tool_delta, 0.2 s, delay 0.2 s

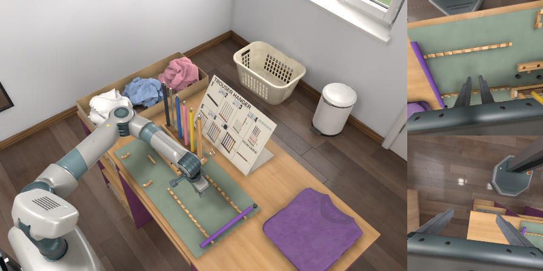R 119 1129 153, 0 100 0, -62 0 79, 128. L -16 1348 774, 14 98 11, -62 0 79, 21. Base. Camera 1442, 0 78 63, 100 0 0

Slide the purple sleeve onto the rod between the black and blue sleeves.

R500500500 L530384503501541500500 B500500500
